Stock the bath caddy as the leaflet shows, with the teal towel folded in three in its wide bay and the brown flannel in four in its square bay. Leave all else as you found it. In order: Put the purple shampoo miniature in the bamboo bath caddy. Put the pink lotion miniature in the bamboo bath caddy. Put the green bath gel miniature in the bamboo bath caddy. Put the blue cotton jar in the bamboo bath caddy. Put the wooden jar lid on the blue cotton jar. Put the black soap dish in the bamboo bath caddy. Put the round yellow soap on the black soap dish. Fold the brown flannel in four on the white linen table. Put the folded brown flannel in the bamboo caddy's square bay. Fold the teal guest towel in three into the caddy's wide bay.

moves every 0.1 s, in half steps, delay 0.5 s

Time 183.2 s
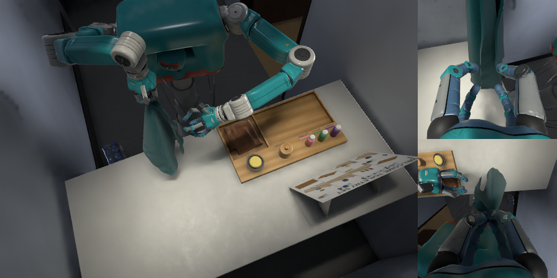C565 R441701377500600500411500546003t500495624i508500624m500512625r492500624e378673404 L466752379412547493462437568044t500529623i528500623m500472623r472500623e568729429

L474504510
L469506514498500499500
L466508514
L464506513
L465506515
L465508515
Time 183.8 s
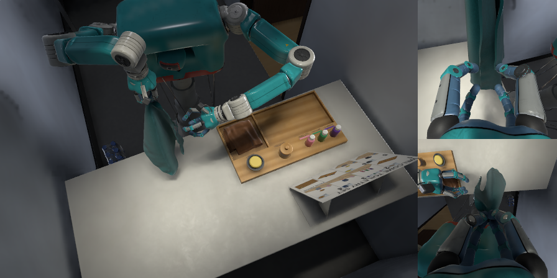C565 R441701377500600500411500546003t500495624i508500624m500512625r492500624e378673404 L465753379412546493462437568044t500529623i528500623m500472623r472500623e568729428

L466508514
L467506512
L473506512
L481504508
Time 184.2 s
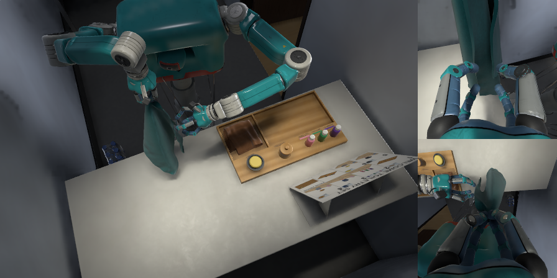C565 R441701377500600500411500546003t500495624i508500624m500512625r492500624e378673404 L457754381412547493462437568044t500529623i528500623m500472623r472500623e564728425

L491504505501502498500
hold
L500500503498500499500
hold
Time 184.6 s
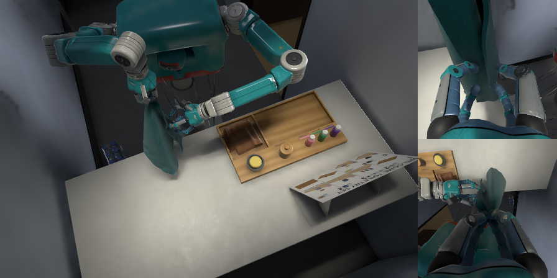C565 R441701377500600500411500546003t500495624i508500624m500512625r492500624e378673404 L449755384412547493462437568044t500529623i528500623m500472623r472500623e559726422

hold
hold
hold
hold
